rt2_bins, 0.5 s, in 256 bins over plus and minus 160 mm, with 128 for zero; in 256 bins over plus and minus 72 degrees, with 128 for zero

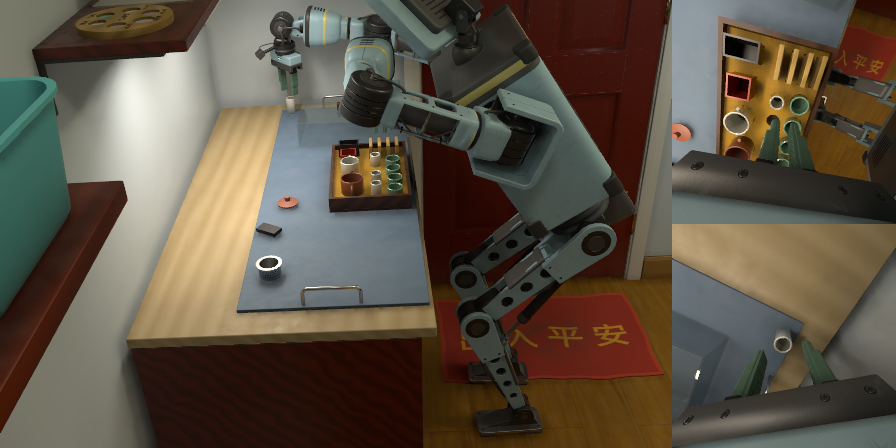R 647 -499 90, 0 0 -100, 64 -77 0, 50. L 360 -20 149, 0 0 -100, -100 -1 0, 13. Base. Camera 359 1755 931, 7 -85 -52, -100 -3 -7

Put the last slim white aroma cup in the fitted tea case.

0 128 128 126 128 128 128 139 181 224 133 128 128 128 225 128 128 128
